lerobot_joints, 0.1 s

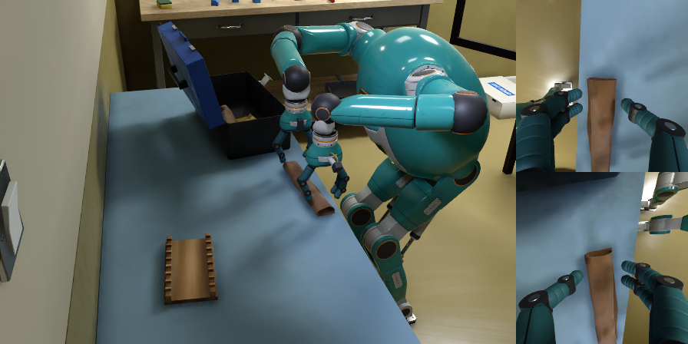R joints 134 12 -82 67 103 -87 -99, 452 182 52, -1 0 -100, -100 -3 1, 55, tips 0 -36 145, 12 36 147, -12 36 147. L joints 109 104 -76 115 -76 85 37, 444 385 52, -2 -1 -100, 100 3 -2, 55, tips 0 36 145, 12 -36 147, -12 -36 147. Torso joints 336. Base. Camera 879 1451 788, -21 -84 -51, -97 25 0
{"right_j1.pos": 134.0, "right_j2.pos": 11.8, "right_j3.pos": -81.8, "right_j4.pos": 66.9, "right_j5.pos": 103.4, "right_j6.pos": -87.2, "right_j7.pos": -98.6, "right_grip.pos": 43, "right_thumb_x.pos": 0.0, "right_thumb_y.pos": -36.1, "right_thumb_z.pos": 145.2, "right_index_x.pos": 11.5, "right_index_y.pos": 35.7, "right_index_z.pos": 146.9, "right_middle_x.pos": -11.5, "right_middle_y.pos": 35.5, "right_middle_z.pos": 146.9, "left_j1.pos": 108.6, "left_j2.pos": 104.4, "left_j3.pos": -76.5, "left_j4.pos": 114.6, "left_j5.pos": -76.5, "left_j6.pos": 84.5, "left_j7.pos": 37.3, "left_grip.pos": 44, "left_thumb_x.pos": 0.0, "left_thumb_y.pos": 36.0, "left_thumb_z.pos": 145.1, "left_index_x.pos": 11.5, "left_index_y.pos": -36.1, "left_index_z.pos": 146.9, "left_middle_x.pos": -11.5, "left_middle_y.pos": -35.9, "left_middle_z.pos": 146.9, "t1.pos": 335.8, "forward.pos": 0.0, "left.pos": 0.0, "turn_left.pos": 0.0}

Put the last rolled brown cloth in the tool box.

{"right_j1.pos": 133.0, "right_j2.pos": 11.6, "right_j3.pos": -82.4, "right_j4.pos": 67.3, "right_j5.pos": 102.6, "right_j6.pos": -86.2, "right_j7.pos": -98.3, "right_grip.pos": 45, "right_thumb_x.pos": 0.0, "right_thumb_y.pos": -37.6, "right_thumb_z.pos": 145.3, "right_index_x.pos": 11.5, "right_index_y.pos": 36.7, "right_index_z.pos": 147.2, "right_middle_x.pos": -11.5, "right_middle_y.pos": 36.5, "right_middle_z.pos": 147.3, "left_j1.pos": 107.3, "left_j2.pos": 104.2, "left_j3.pos": -77.0, "left_j4.pos": 114.9, "left_j5.pos": -77.4, "left_j6.pos": 82.8, "left_j7.pos": 37.5, "left_grip.pos": 45, "left_thumb_x.pos": 0.0, "left_thumb_y.pos": 37.5, "left_thumb_z.pos": 145.0, "left_index_x.pos": 11.5, "left_index_y.pos": -36.7, "left_index_z.pos": 147.3, "left_middle_x.pos": -11.5, "left_middle_y.pos": -36.4, "left_middle_z.pos": 147.2, "t1.pos": 335.7, "forward.pos": 0.0, "left.pos": -0.1, "turn_left.pos": 0.0}
